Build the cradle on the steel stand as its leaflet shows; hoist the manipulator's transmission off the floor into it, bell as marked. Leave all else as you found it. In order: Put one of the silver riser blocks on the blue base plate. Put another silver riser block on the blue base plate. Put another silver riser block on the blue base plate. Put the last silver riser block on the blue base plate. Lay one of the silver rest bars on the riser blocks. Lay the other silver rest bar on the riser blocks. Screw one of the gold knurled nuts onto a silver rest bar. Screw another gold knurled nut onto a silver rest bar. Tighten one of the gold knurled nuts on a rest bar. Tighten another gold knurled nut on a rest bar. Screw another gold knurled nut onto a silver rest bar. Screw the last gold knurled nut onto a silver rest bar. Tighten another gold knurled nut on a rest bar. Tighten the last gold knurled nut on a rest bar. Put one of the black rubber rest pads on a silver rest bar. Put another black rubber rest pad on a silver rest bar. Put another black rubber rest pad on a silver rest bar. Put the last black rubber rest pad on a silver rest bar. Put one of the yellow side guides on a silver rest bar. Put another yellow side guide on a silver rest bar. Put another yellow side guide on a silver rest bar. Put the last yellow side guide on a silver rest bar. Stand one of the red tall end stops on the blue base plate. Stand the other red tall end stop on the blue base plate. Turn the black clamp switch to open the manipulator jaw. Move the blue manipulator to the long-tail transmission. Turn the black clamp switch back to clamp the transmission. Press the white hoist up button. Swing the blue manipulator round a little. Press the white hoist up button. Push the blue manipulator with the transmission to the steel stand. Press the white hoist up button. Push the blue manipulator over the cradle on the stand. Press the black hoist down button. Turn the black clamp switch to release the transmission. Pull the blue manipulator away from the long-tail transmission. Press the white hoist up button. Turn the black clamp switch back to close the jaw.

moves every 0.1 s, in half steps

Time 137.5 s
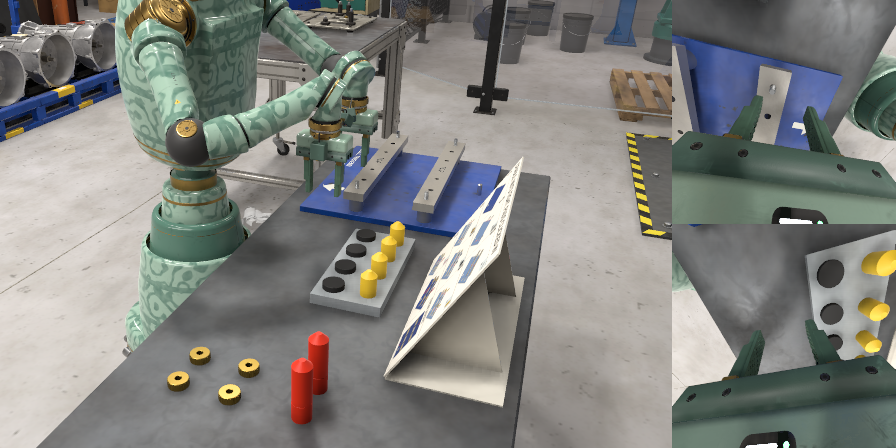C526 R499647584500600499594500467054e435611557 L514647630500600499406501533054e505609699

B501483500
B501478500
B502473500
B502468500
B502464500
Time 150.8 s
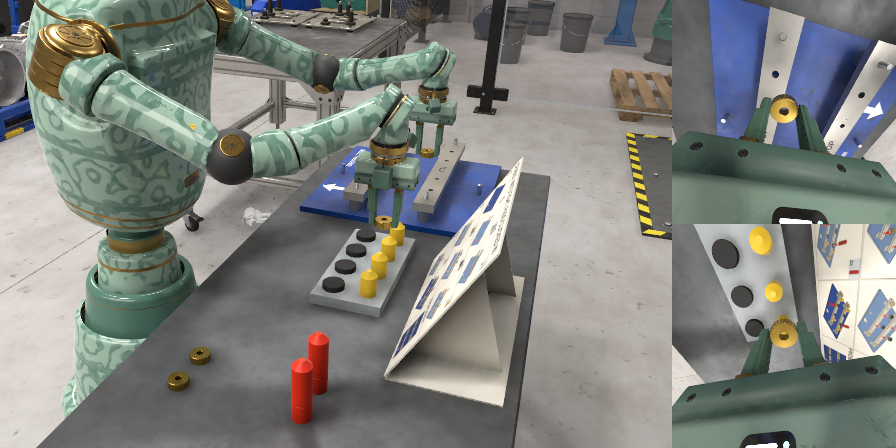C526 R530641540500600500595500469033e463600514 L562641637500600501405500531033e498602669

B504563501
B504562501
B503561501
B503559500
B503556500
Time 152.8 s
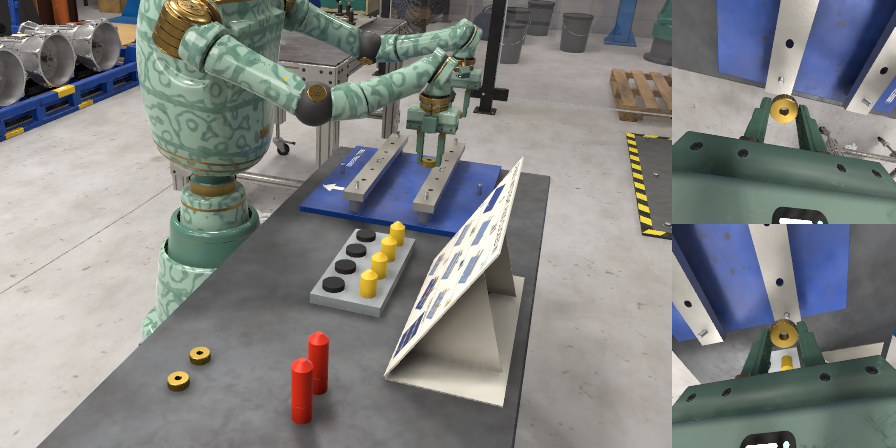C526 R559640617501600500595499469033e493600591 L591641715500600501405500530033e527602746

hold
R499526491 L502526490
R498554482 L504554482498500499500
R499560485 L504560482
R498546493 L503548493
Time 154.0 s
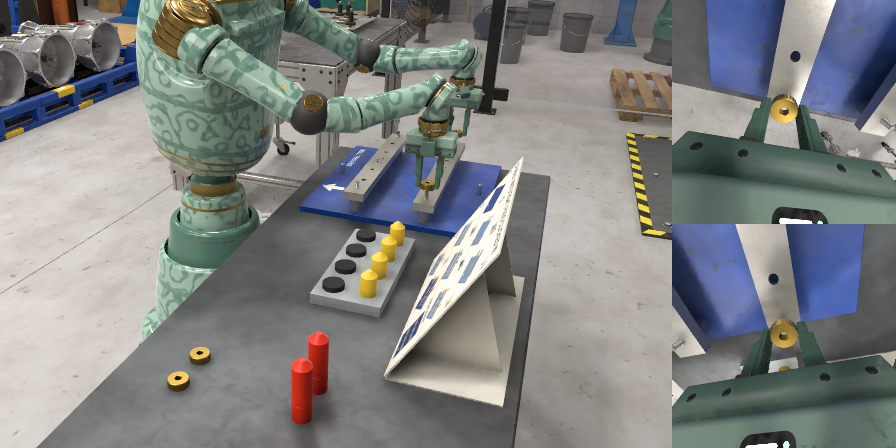C526 R559653614501600500595500469033e490604591 L592654712501600500405501530033e526607742

hold
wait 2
R498500499 L498500499
R498504499 L498504499
R500508500 L498508499
R499510502 L498510499
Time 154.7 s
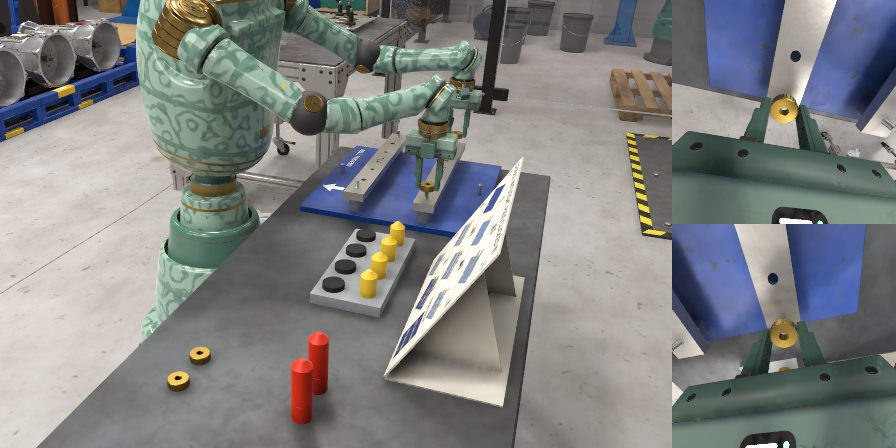C526 R560655614500600500595500469033e490605591 L592655712501600500405501530033e526607742

R497512501 L500512500
R498512499 L500512500
R498508499 L498506499
hold
hold
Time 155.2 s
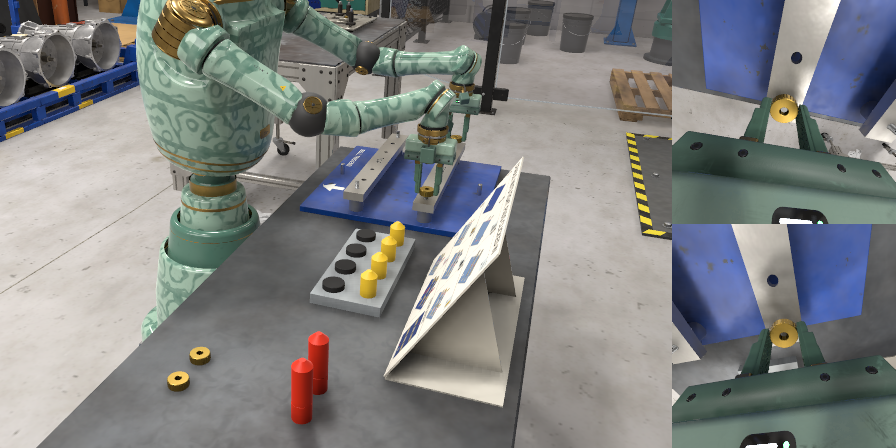C526 R559657614501600500595499469033e490606592 L592657712501600500405501530033e525608741

hold
R500506500 L500508500
R500514500500508500500 L500516500500508500500
R498512499500546500500 L498512499500544500500
R500504500500588500500 L498506499500584500500
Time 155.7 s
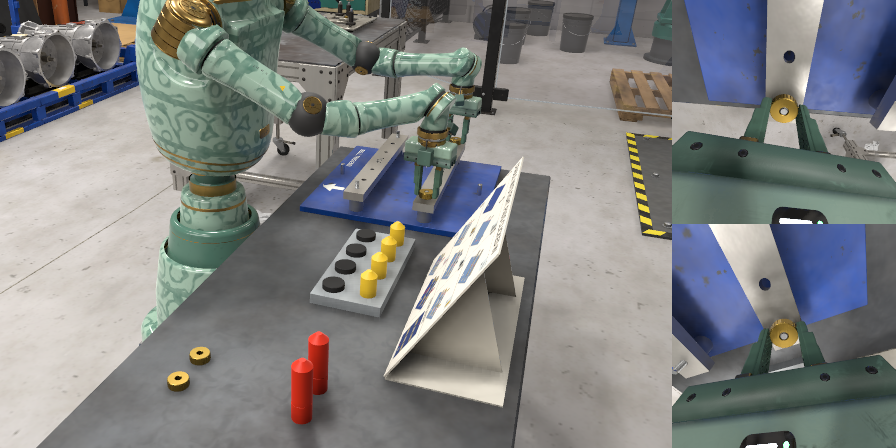C526 R559659614500600500585500447033e490606593 L592659712500600500414500552033e525608741

R500504500500606500500 L498506499500602500500
R500502500500610500500 L498506499500608500500
R500502500500608500500 L498506499500606500500
R500502500500608500500 L498506499500606500500
R500502500500608500500 L498504499500606500500
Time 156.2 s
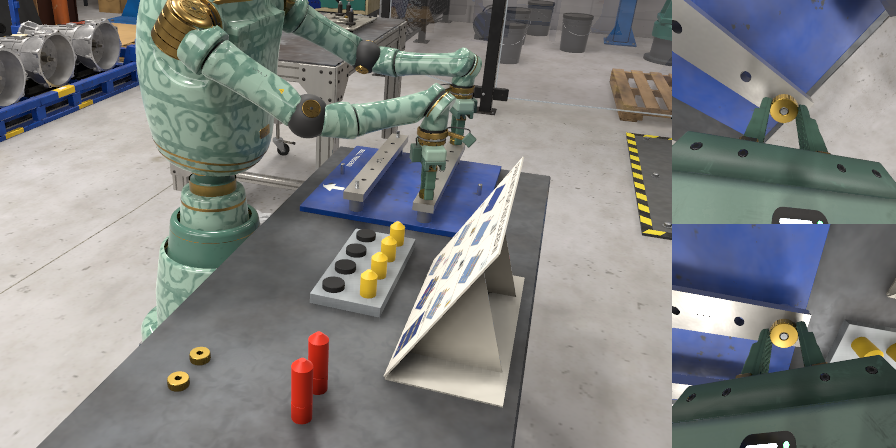C526 R559659614500600500498500400033e490607594 L592659712500600500499500600033e526607741

R500502500500612500500 L500504500500608500500
R500502500500610500500 L500504500501606498500
R500502500500610500500 L500504500501600498500
R500502500500608500500e497504501 L500504500500560500500
R500502500500610500500 L500504500500522500500
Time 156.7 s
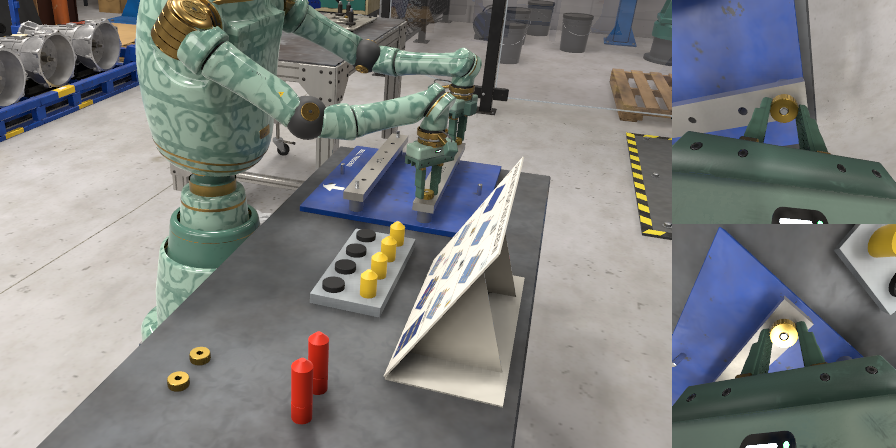C526 R559659614500600500412500452033e489609596 L592659712500600500569500572033e526607742

R500502500501610498500
R500502500501604498500
R500502500500562500500
R500502500500522500500
hold
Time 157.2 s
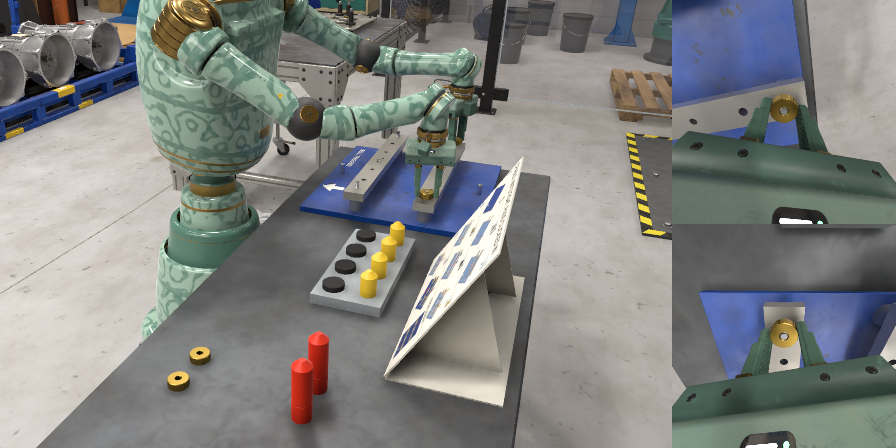C526 R559659614500600500400500509033e489610598 L592659712500600500570500572033e526607742

hold
R500502500500500500512 L500506500500500500512
hold
hold
hold
hold
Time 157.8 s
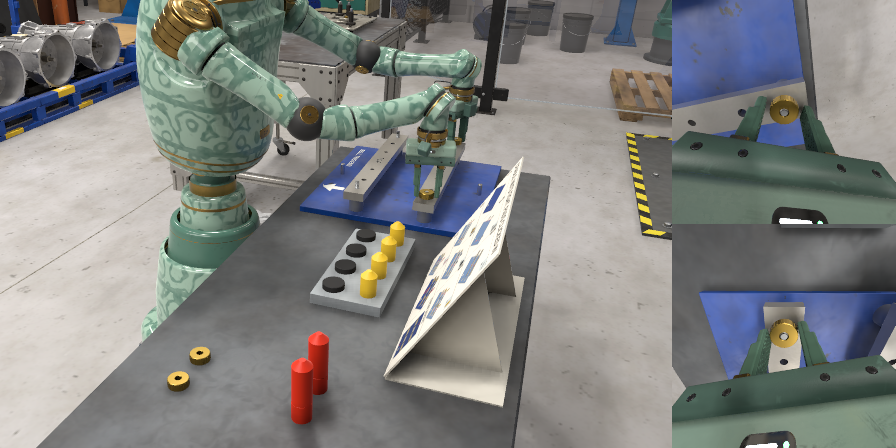C526 R559660614500600500400500510045e489610598 L592660712500600500570500572045e526607742

L497498501
R500498500500476500500 L497498501500476500500
R498498499500432500500 L500498500500432500500
R498498499500402500500 L500498500500402500500
R500500500500394500500 L498498499500394500500
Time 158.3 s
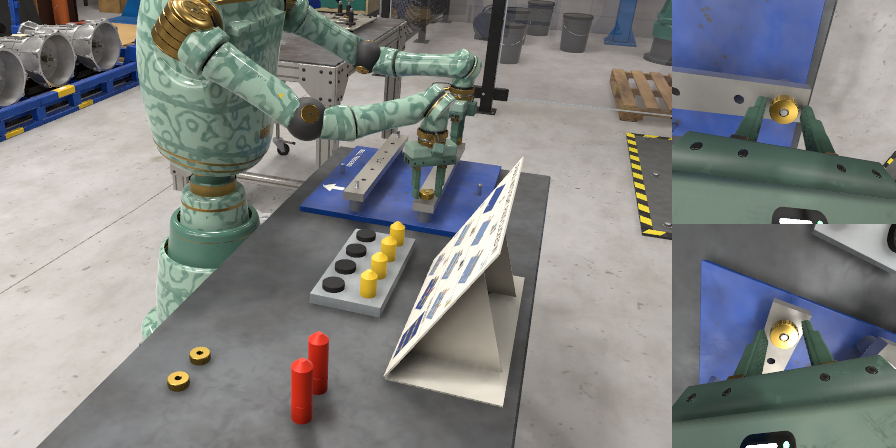C526 R559660614500600500406500465045e489610597 L592660712500600500531500595045e526608742

R500500500500394500500 L497498501500392500500
R498498499500392500500 L500500500500390500500
R497498501500392500500 L500500500500392500500
R499500502500392500500 L498498499500394500500
R500498500500392500500 L498498499500392500500
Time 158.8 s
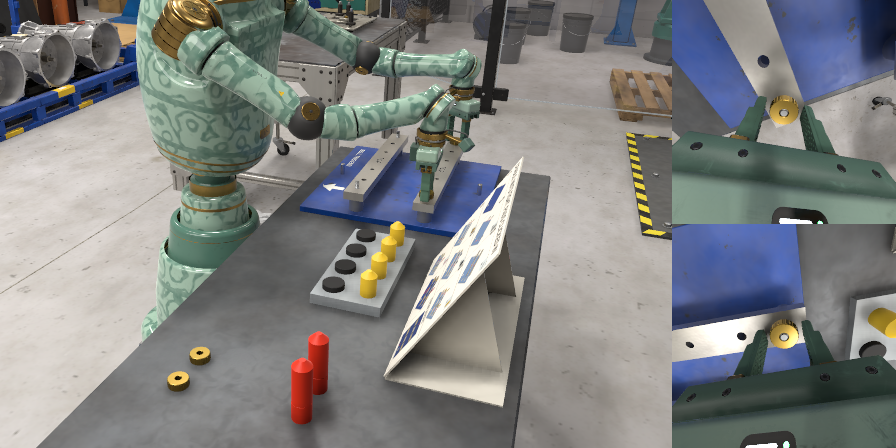C526 R559660614501600500483500402045e489608595 L592660712500600500434500575045e525608742

R498498499500392500500 L500498500500390500500
R498500499499392502500 L498500499499392502500
R500500500499394502500 L498500499499394502500
R499498502500394500500 L500500500500392500500
R498498499500394500500 L500498500500392500500e497508492
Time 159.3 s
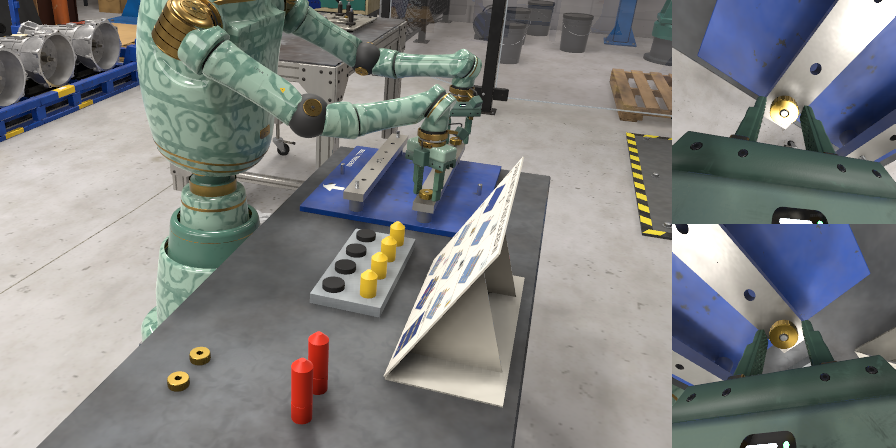C526 R559660614500600500576500435045e490607594 L592660712500600500402500480045e525609741

R498498499500392500500 L498498499500392500500
R500500500500392500500 L497500501500392500500
R500500500500394500500 L498500499500394500500
R498498499500392500500 L500498500500392500500
R498498499500392500500 L500498500500392500500
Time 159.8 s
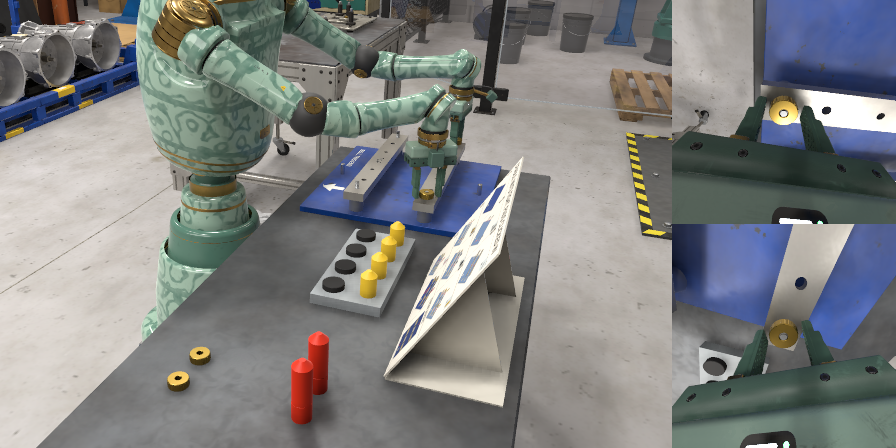C526 R559660614500600500594500533045e490606593 L592660712501600500468500405045e525610739

R500500500500392500500 L498498499500392500500
R500500500500392500500 L497498501498392499500
R498498499500394500500 L499498502498392499500
R498498499500392500500 L500500500500392500500
R500500500500392500500 L498500499500392500500
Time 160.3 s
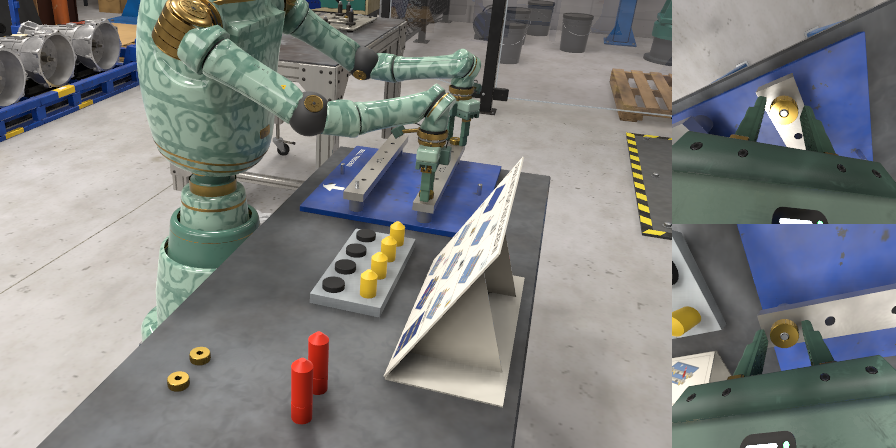C526 R559660614500600499519501598045e490605592 L592660712501600500566499425045e524612738

R500500500500394500500 L498500499500392500500
R499498502500392500500 L500498500500392500500
R499498502500416500500 L500498500500416500500
R498498499500462500500 L497498501500462500500
hold
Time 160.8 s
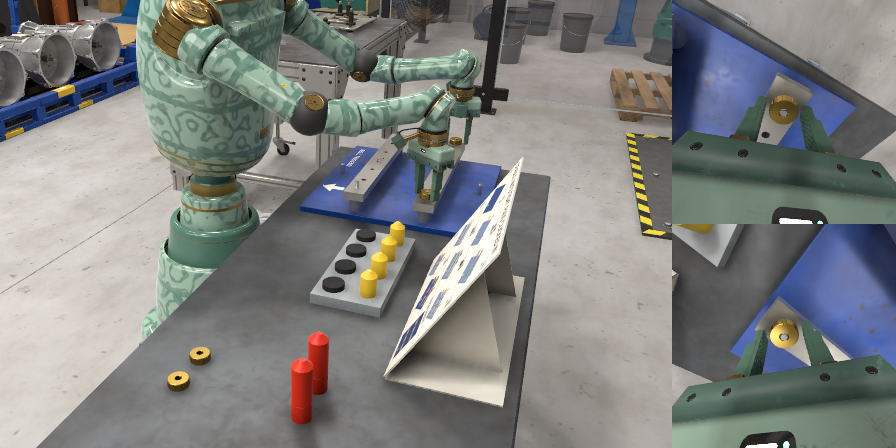C526 R559660614500600499444501583045e490605591 L592660712501600500600499495045e524613736

L500498500
R499500502500500500460 L500500500500500500460
R499500502500500500460 L500500500500500500460
R500498500500500500461 L498498499500500500464
hold
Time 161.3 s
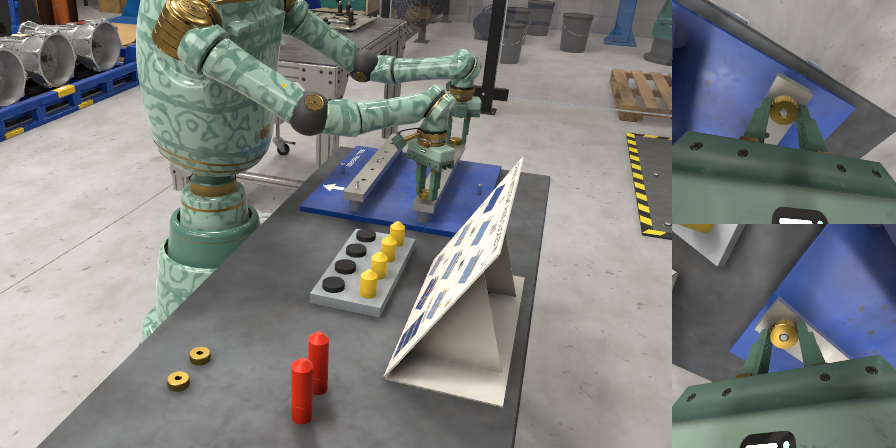C526 R559660614500600499443501582033e490605591 L592660712500600500600500495033e524613736

R500498500501526498500 L500498500500526500500
R500498500501570498500e500496496 L500498500500570500500
R500498500500600500500 L500498500500600500500
R500498500500606500500 L500498500500606500500
R500498500500608500500 L500498500500608500500
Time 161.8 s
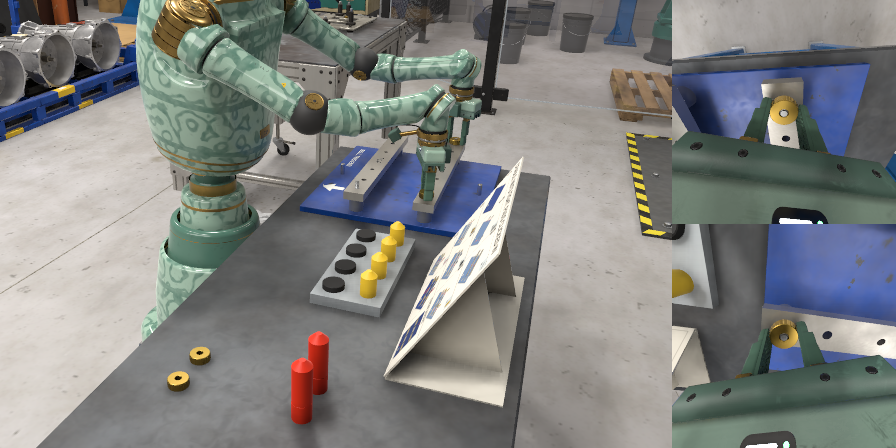C526 R559660614500600500506500600033e490605591 L592660712501600500576500434033e524612738

R500498500500610500500 L498498499500608500500
R500498500501608498500 L498498499500608500500
R500498500501608498500 L498498499500608500500
R500498500500610500500 L498498499500610500500
R500498500500610500500 L498498499500610500500
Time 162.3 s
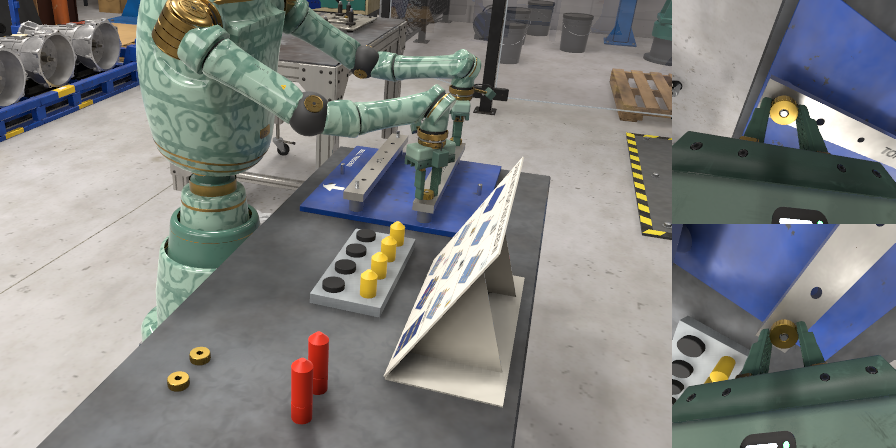C526 R559660614500600500590500544033e490605592 L592660712501600500480500402033e524610739

R500498500500606500500 L498498499500606500500
R500498500500608500500 L498498499500608500500
R500498500500608500500 L498498499500608500500
R500496500500608500500 L498498499500608500500
R500496500500608500500 L500498500500608500500
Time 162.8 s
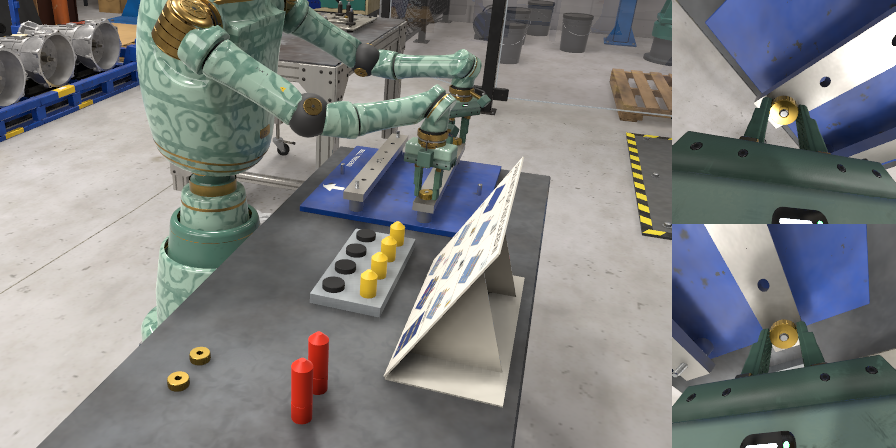C526 R559660614500600500583500444033e490607593 L592660712500600500405500468033e525609740

R500496500498608499500e499500497 L500496500500608500500
R500496500500608500500 L499496502500608500500
R500496500501606498500 L499496502500608500500
R500496500499608497500 L500496500500608500500
R500496500500610500500 L500496500500608500500
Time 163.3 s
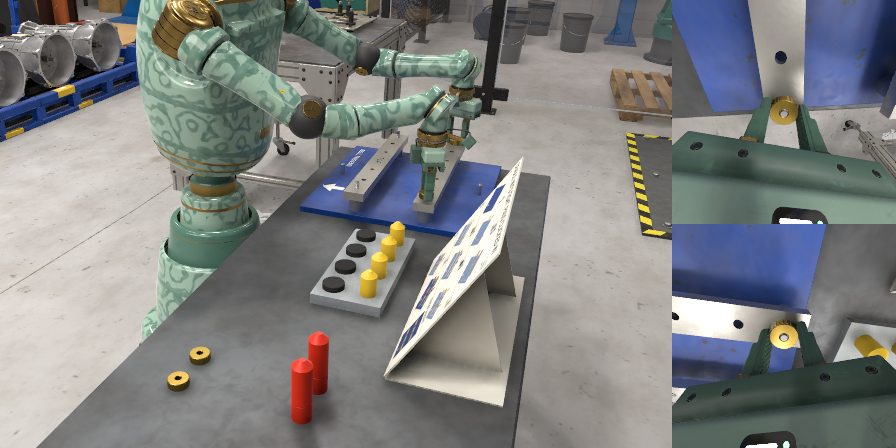C526 R559660614500600500493500400033e489608594 L592660712500600500425500566033e525609741

R500496500500606500500 L500496500500606500500
R500496500500608500500 L500496500501608498500
R500496500500608500500 L500496500501608498500
R500496500498608499500 L500496500500610500500
R500496500498610499500 L500496500500610500500
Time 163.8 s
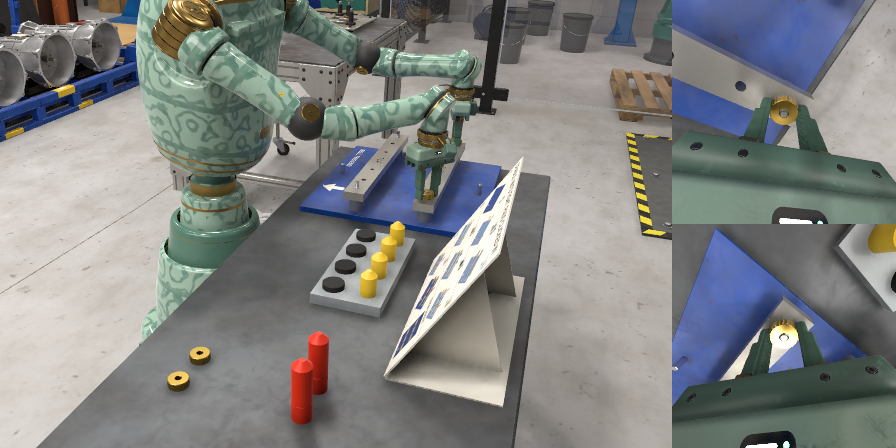C526 R559660614500600500411500455033e489609596 L592660712500600500519500598033e526608742

R500496500498610499500 L500496500500608500500
R500496500501582498500 L500496500500582500500
R500496500501540498500 L500496500501540498500
hold
hold
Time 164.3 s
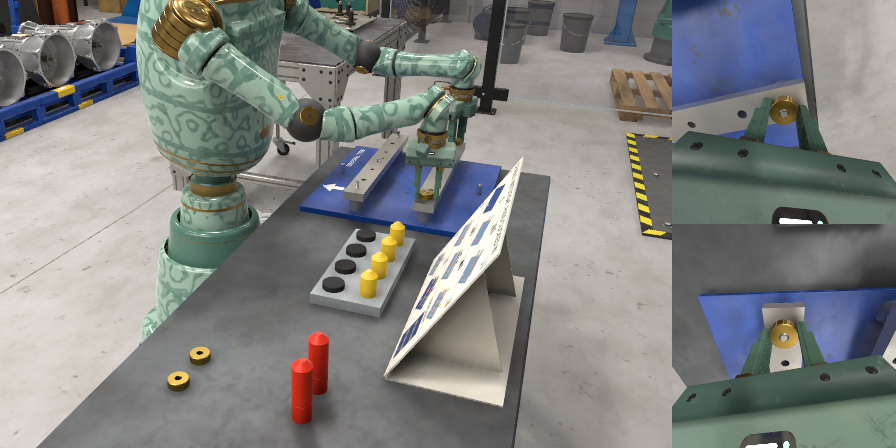C526 R559660614500600500401500513033e488611598 L592660712500600500570500571033e526608742

R500496500500500500512 L500496500500500500512
hold
hold
hold
R498498499498492499500 L497500501500492500500
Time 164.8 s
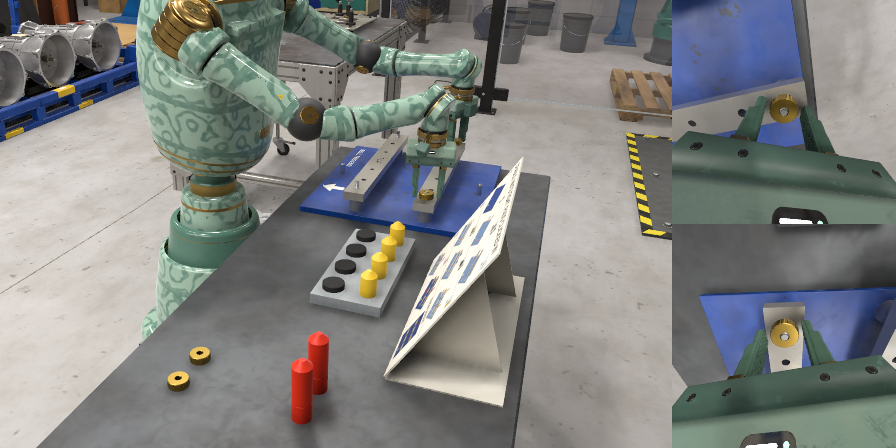C526 R560660614500600500401500513045e489610598 L592660712500600500570500571045e526607742

R498498499498456499500e500494489 L497498501500456500500
R500500500500418500500 L498498499500418500500
R500498500502402501500 L498500499500402500500
R498500499502400501500 L500500500500400500500
R498500499500400500500 L500498500500400500500
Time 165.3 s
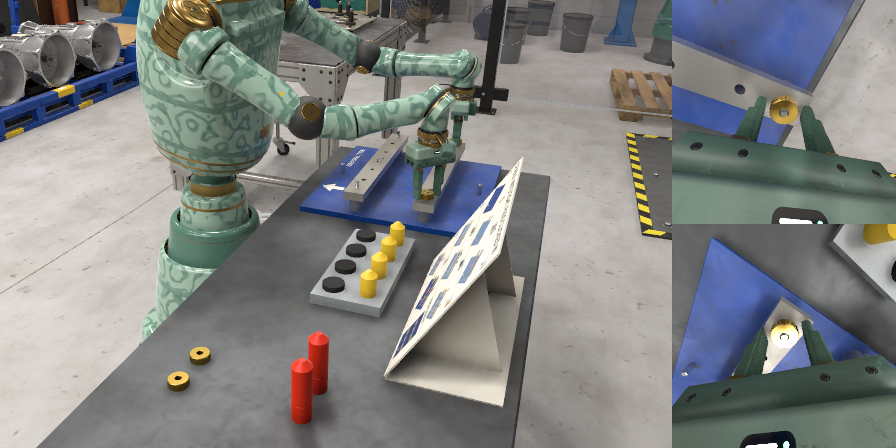C526 R560660614500600500417501445045e489609596 L592660712500600500506500600045e526608742

R497498501500398500500 L498498499500400500500
R500498500500398500500 L498498499500400500500
R500498500500402500500 L500498500500400500500
R498498499500400500500 L500498500500400500500
R498498499500400500500 L498498499500400500500
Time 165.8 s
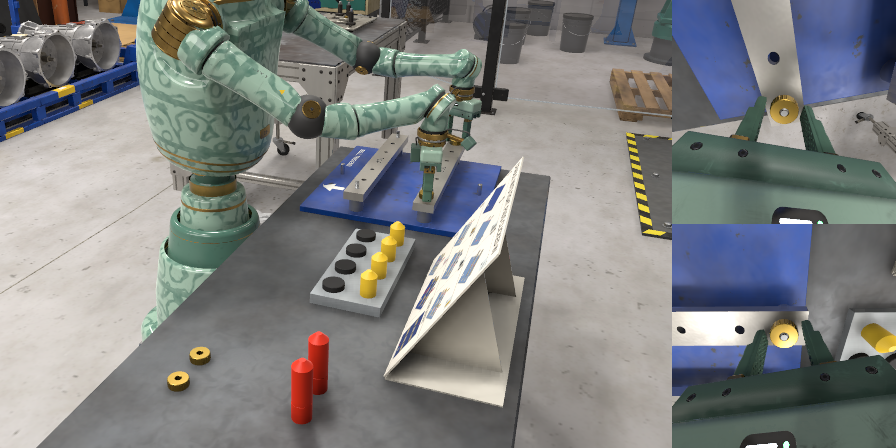C526 R559660614500600500499500400045e489608594 L592660712500600500421500561045e525608741

R500498500500400500500 L498498499500400500500
R500500500500400500500 L500500500500400500500
R498500499500400500500 L500500500500400500500
R498498499498400499500 L498498499500400500500
R499498502498400499500 L497498501500400500500e497508492
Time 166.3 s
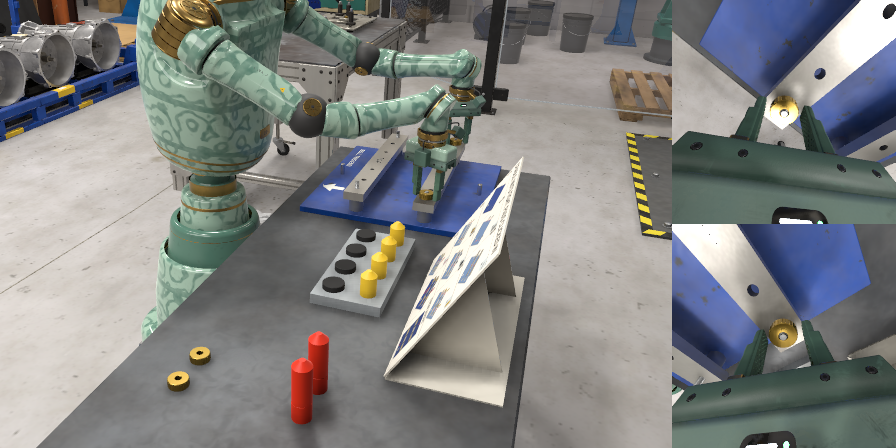C526 R559660614500600500582500443045e490607593 L592660712501600500405501469045e525609741

R499498502500400500500 L497498501499402502500
R500498500500400500500 L500500500499400502500
R498500499500400500500 L500498500500398500500
R498500499500400500500 L498498499500400500500
R498498499500398500500 L498498499500400500500
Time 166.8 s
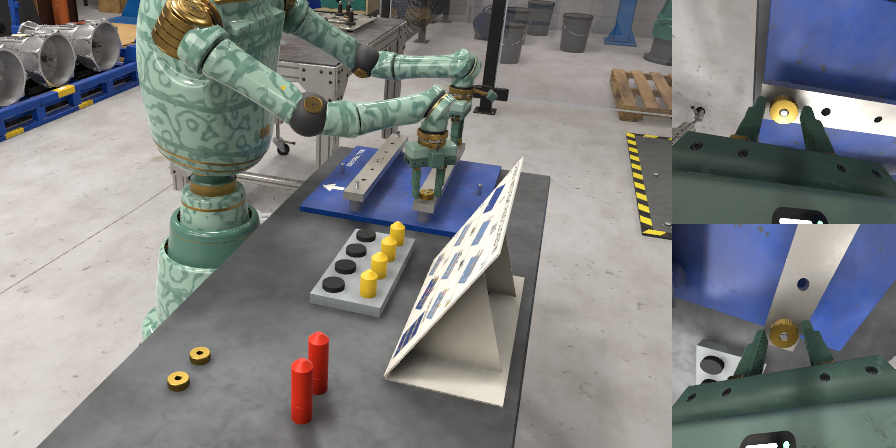C526 R559660614500600500593500535045e490606592 L592660712500600499471500404045e524610739

R500498500500400500500 L500498500500400500500
R500500500500400500500 L499498502500398500500
R500498500500400500500 L499500502500400500500
R498498499500400500500 L498500499500400500500
R498498499500400500500 L498498499500400500500
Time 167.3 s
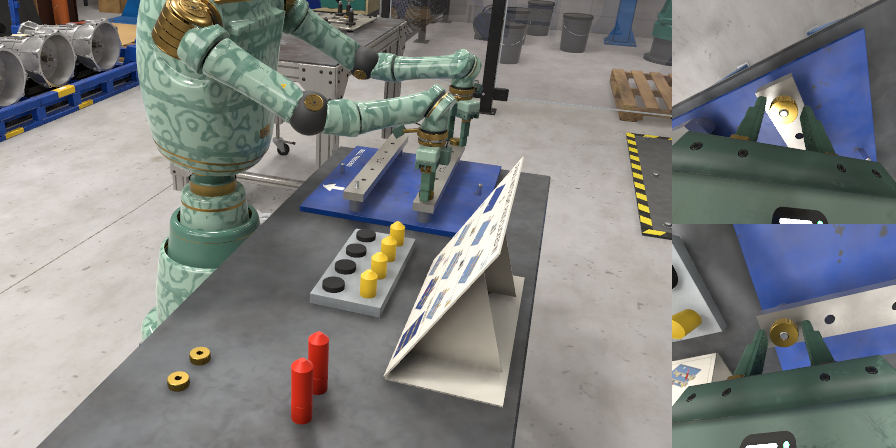C526 R559660614500600500523500597045e490605592 L592660712501600500563499423045e524611738

R500498500500400500500 L498498499500400500500
R499498502500400500500 L500500500500400500500
R499500502500406500500 L499500502500406500500
R498500499500442500500 L499498502500442500500
R498498499500480500500
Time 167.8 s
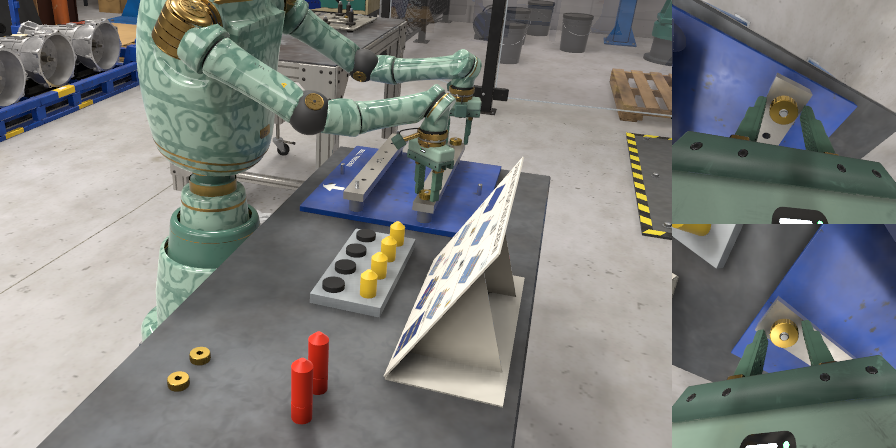C526 R559660614500600500444501583045e490604591 L592660712500600500600500494045e524612736

L498498499501498498500
R500498500500502500460 L498498499501500498460
R500498500500502500460 L500498500500500500460
R500498500500500500467 L500498500500500500467
hold
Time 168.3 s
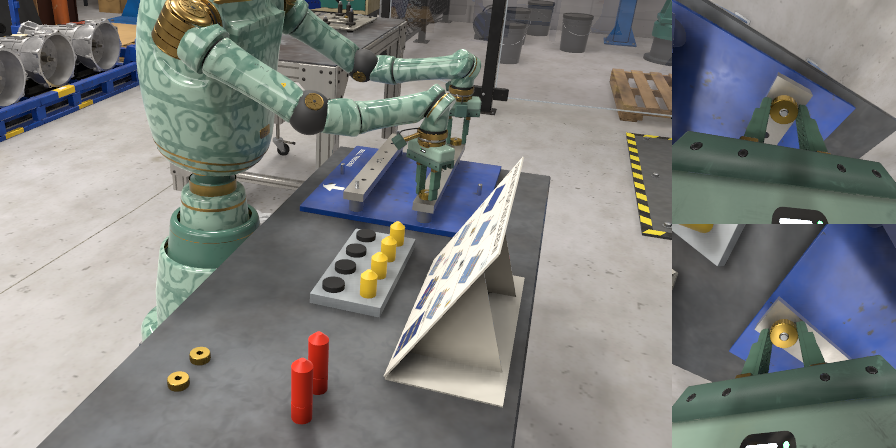C526 R559660614500600500443500582033e490604591 L592660712501600500600499496033e523613736

R500498500501508498500 L500498500500508500500
R500498500501548498500 L500498500500548500500
R500498500500588500500 L500498500500588500500
R500498500500604500500 L500498500500604500500
R500498500500608500500e501498498 L498498499500608500500
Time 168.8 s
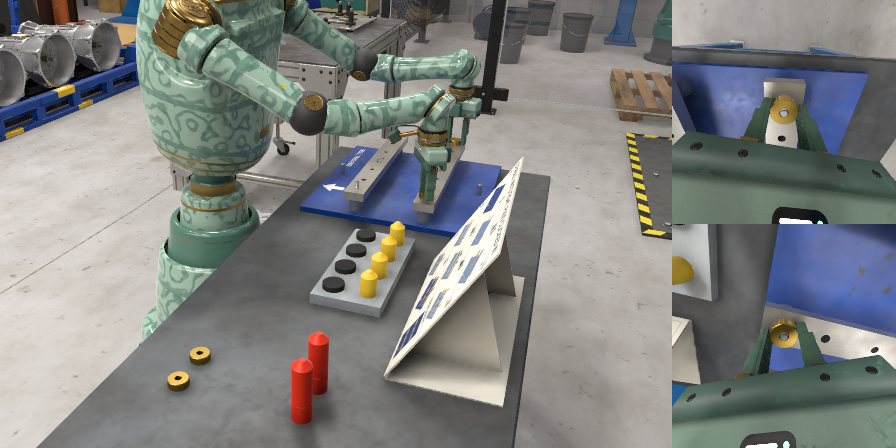C526 R559660614500600500496500600033e490605592 L592660712501600500582499443033e524612737

R500498500500608500500 L498498499500608500500
R500498500500608500500 L498498499500608500500
R500498500498608499500 L498498499500608500500
R500498500498608499500 L498498499500608500500
R500498500500608500500 L498498499500608500500
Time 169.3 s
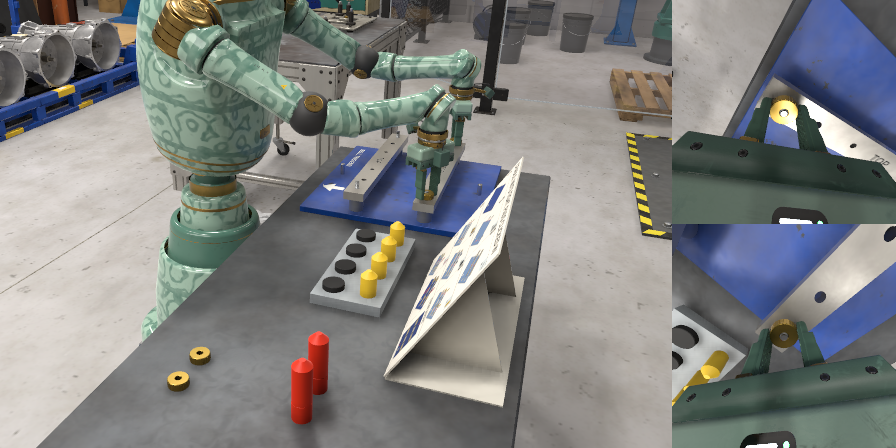C526 R559660614500600500584500554033e490605592 L592660712501600499492499400033e524611739

R500498500500608500500 L498498499500610500500
R501498498500608500500 L498498499501608498500
R500498500500610500500 L498498499501608498500
R498498499498608499500 L498498499500608500500
R498498499500608500500 L498498499502610501500
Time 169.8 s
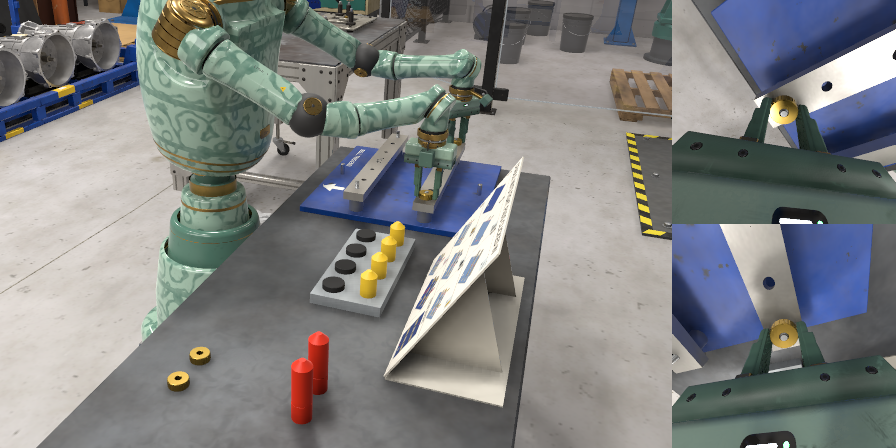C526 R559660614500600500589500454033e490607593 L592660712500600499409500458033e525609740

R500498500500608500500 L499496502501608498500
R500498500500610500500e500498500 L499496502500608500500
R500498500500608500500 L499496502501608498500
R498498499500608500500 L500496500501608498500
R498496499501608498500 L500496500501608498500
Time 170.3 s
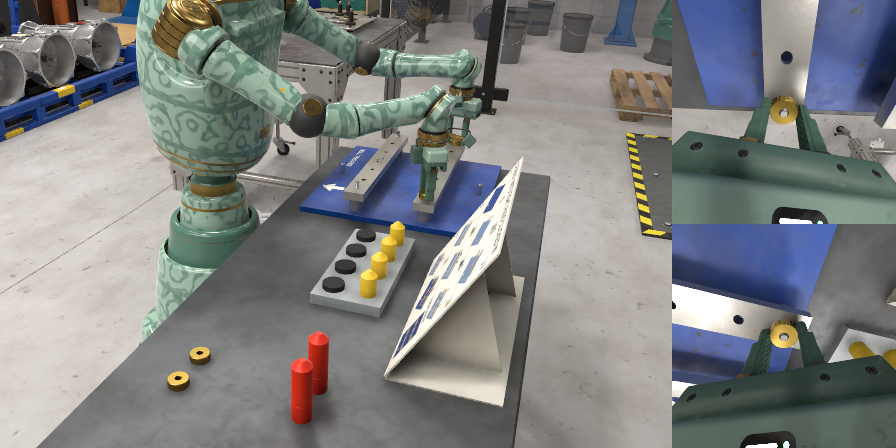C526 R559660614500600500504500400033e490607594 L592660712500600500418500557033e525608741

R500496500501608498500 L500496500501608498500
R500496500500610500500 L500496500501608498500
R500496500500610500500 L500496500501608498500
R500496500500608500500 L500496500500610500500
R500496500500608500500 L500496500500608500500
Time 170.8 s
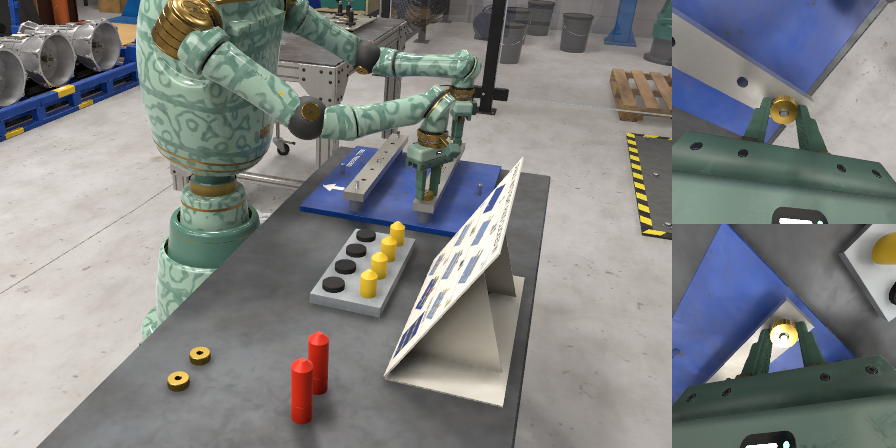C526 R559660614500600500416500446033e489609596 L592660712500600500509500600033e526608741

R500496500498608499500 L500496500500608500500
R500496500498602499500e499502504 L500496500500602500500
R500496500500562500500 L500496500501562498500
hold
L500496500500502500500
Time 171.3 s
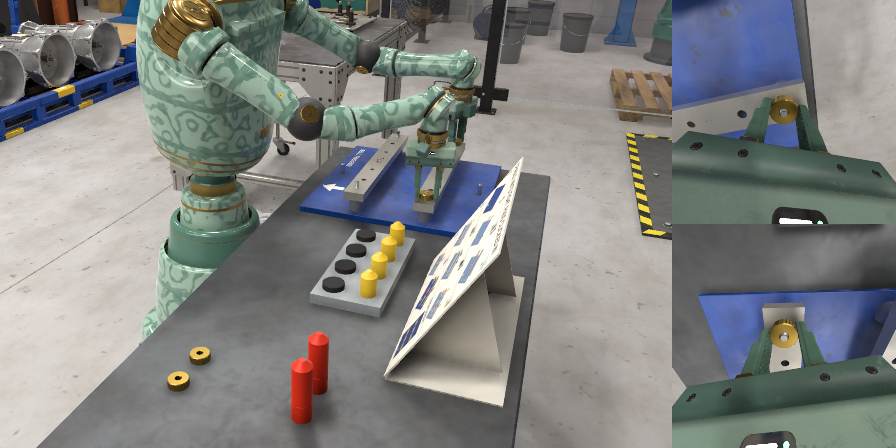C526 R559660614500600500401500513033e489610597 L592660712500600501570499571033e526607742

hold
hold
R500496500500500500512 L500496500498500499512
hold
hold
hold
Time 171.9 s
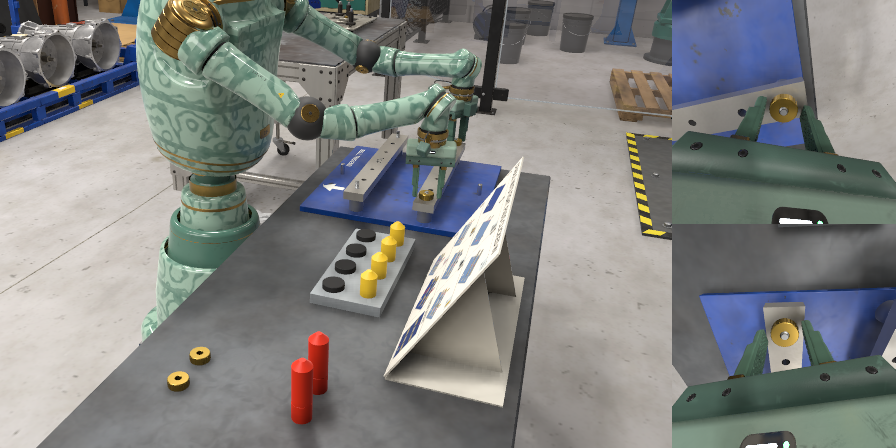C526 R560660614500600500401500513045e489609597 L592660712500600500570500571045e526607742

R498500499500492500500 L498500499502492501500
R498500499500456500500 L498500499502454501500
R498500499500418500500 L497498501500412500500
R500498500500402500500 L497498501500396500500
R499498502500400500500 L500498500500392500500
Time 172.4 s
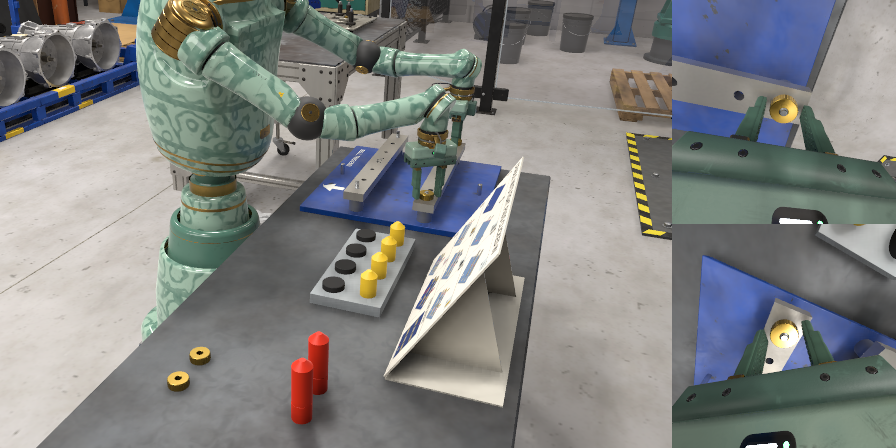C526 R560660614500600500408500461045e489609596 L592660712500600500521500598045e526607742

R497498501500402500500 L500498500500392500500
R500498500500400500500 L498500499500392500500
R500498500500400500500 L498500499500394500500
R498498499500400500500 L500498500500392500500
R498498499500400500500 L500498500500392500500
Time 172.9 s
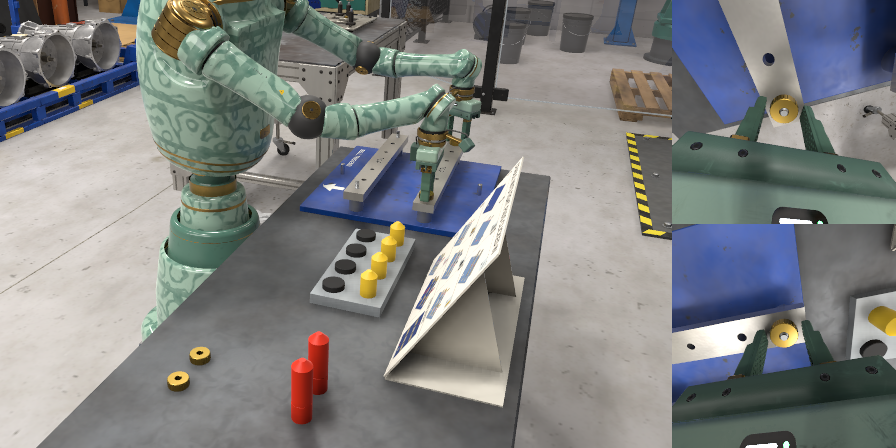C526 R559660614500600500480500402045e489608594 L592660712500600500426500568045e526608741

R500498500500398500500 L498498499500392500500
R499500502500400500500 L498498499500392500500
R497500501500400500500 L500498500500392500500
R498498499500400500500 L500498500500392500500
R500498500500400500500 L498500499500392500500
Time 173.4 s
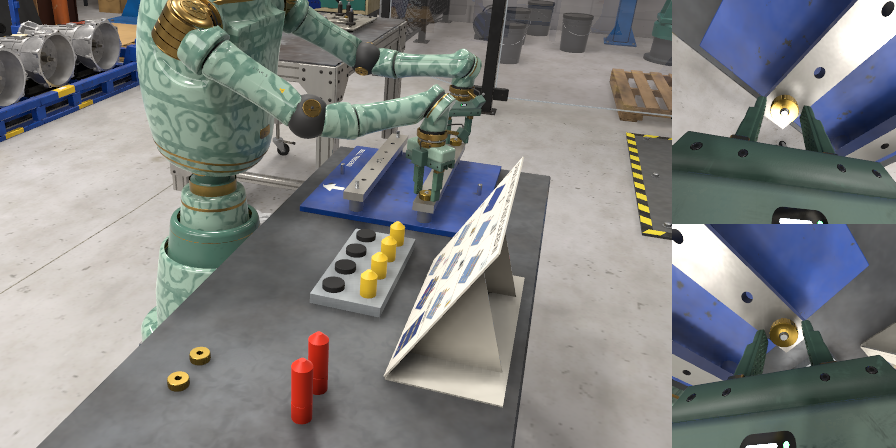C526 R559660614500600500570500428045e490607593 L592660712501600500405500470045e525609741

R500498500500400500500 L498500499500392500500e497508492
R500498500500400500500 L497498501500392500500
R498500499500402500500 L499498502500394500500
R498500499500400500500 L500498500500392500500
R498498499500400500500 L498498499498392499500
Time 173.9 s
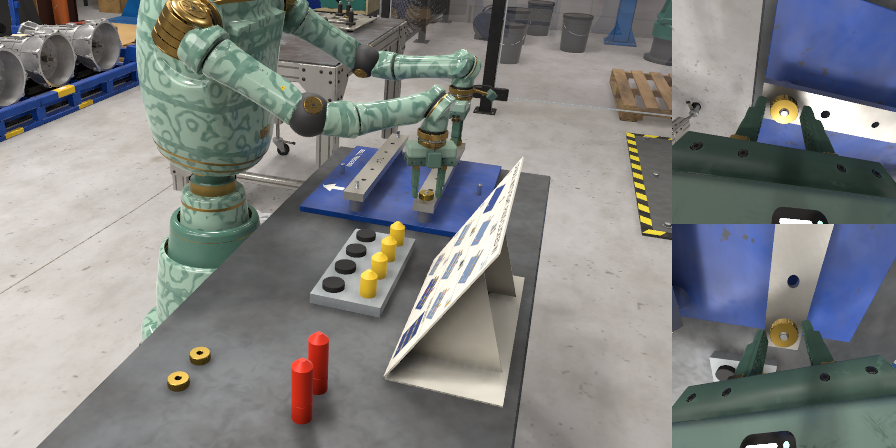C526 R559660614500600500599500517045e490606592 L592660712501600500478500402045e525610739

R498498499500400500500 L498498499498392499500
R500498500500400500500 L499498502500392500500
R500500500500400500500 L500500500499392502500
R500500500500400500500 L498500499500392500500
R500498500501400498500 L498498499500392500500
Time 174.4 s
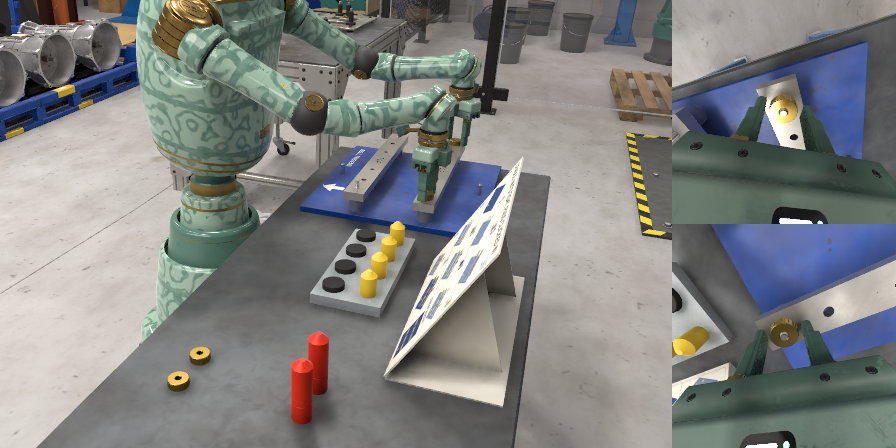C526 R559660614499600500541500591045e491605592 L592660712501600500574500433045e524611738

R498496499501400498500 L497498501500394500500
R498498499500400500500 L500500500500400500500
R499500502500400500500 L500500500498438499500
R499500502500408500500 L499498502500480500500
R500498500500442500500
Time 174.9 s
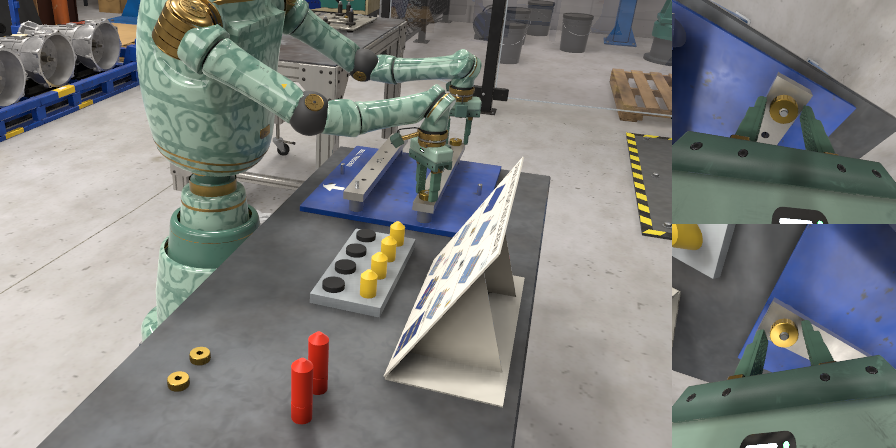C526 R559660614500600500450500587045e490605591 L592660712500600500600500496045e524612737

R500498500
R497500501500498500500
R497500501500500500460 L498498499501502498460
R498498499500500500460 L498498499501500498460
R500498500500500500464 L500498500500500500467
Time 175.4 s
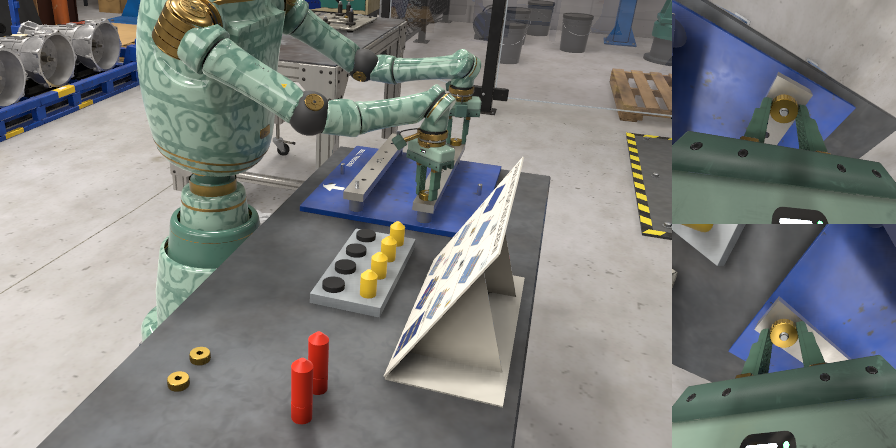C526 R559660614500600500443500582033e490605591 L592660712501600500600499495032e524612737

hold
R500498500500508500500 L500498500500508500500
R500498500500548500500 L500498500500546500500
R500498500501588498500 L500498500500588500500
R500498500501604498500e500498496 L500498500500604500500
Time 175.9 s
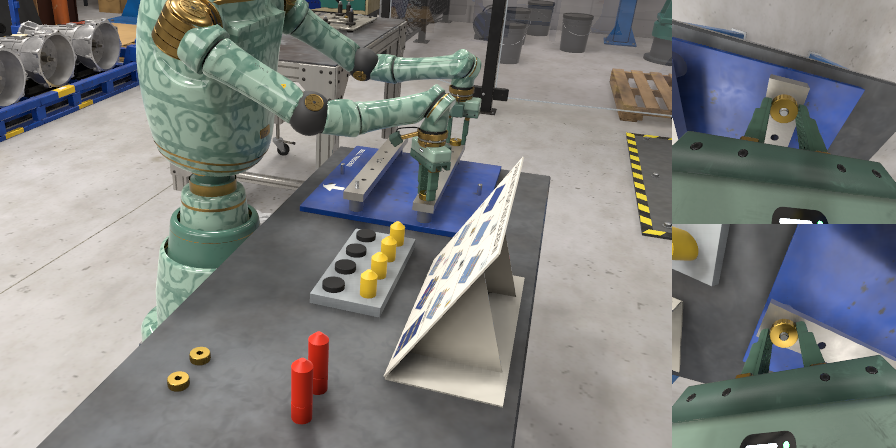C526 R559660614500600500475500597033e490605591 L592660712501600500592500460032e524612737

R500498500500606500500 L500498500500606500500
R500498500500608500500 L498498499500610500500
R500498500500608500500 L498498499500608500500
R500496500500608500500 L498498499500606500500
R500496500500608500500 L498498499500608500500
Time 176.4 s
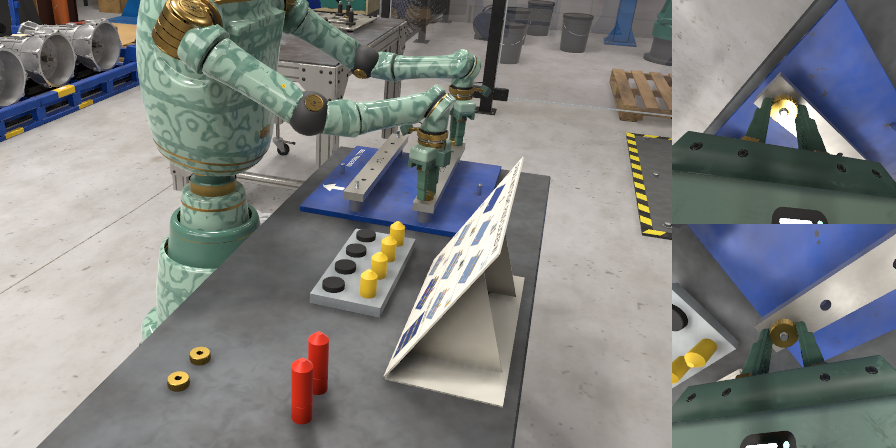C526 R559660614500600500571500570033e490605592 L592660712501600500512500401031e524610739

R500496500500608500500 L498498499500608500500
R500496500500608500500 L498498499500608500500
R500496500500606500500 L498498499500608500500
R500496500500608500500 L498498499500608500500
R500496500500610500500 L500498500500608500500
